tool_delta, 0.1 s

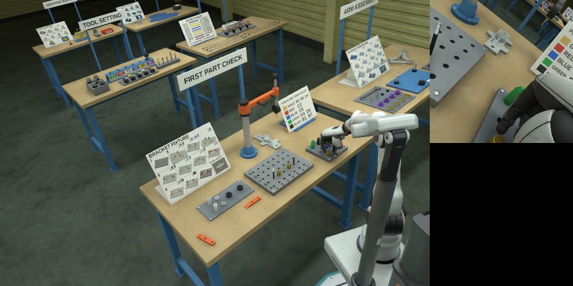R 489 1163 1431, -1 100 0, -62 -1 79, 22, tips 21 36 176, 22 97 178, 9 62 105, -14 57 94, -31 55 85. Base. Camera 1211, -8 57 81, 99 14 0

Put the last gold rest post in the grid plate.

R500500500500499500501t500500500i500499500m500500500r500500499l500500500 B500500500
